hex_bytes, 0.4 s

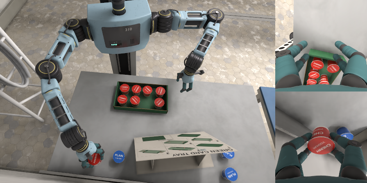R -204 833 91, 21 94 -27, 78 0 63, 38, tips 18 -27 131, 19 27 131, -19 27 131, -19 -27 131. L 280 823 510, -1 100 1, 16 1 -99, 63, tips 19 40 131, 19 -40 131, -19 -40 131, -19 39 131. Base. Camera 1799, 0 87 49, 100 -1 0

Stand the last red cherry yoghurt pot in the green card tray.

8108427FB7F68037E5CA28008008008008008008008008008008008008008008008008008006D5800800800800800800800800800800800800800800800
